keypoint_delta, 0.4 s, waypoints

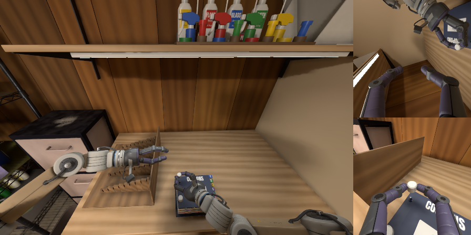R 17 553 336, -50 38 78, 84 0 55, 17, tips 0 -17 146, 0 16 146. L -51 382 323, 97 13 22, -17 97 19, 38, tips 0 28 146, 0 -27 146. Base. Head -2 32. Camera 1504, 0 53 85, 100 0 0

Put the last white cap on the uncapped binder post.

R499530495515497511490497495t500503499i500494498 L500500500499504500500495499t500500500i500499500 B500500500 E501500
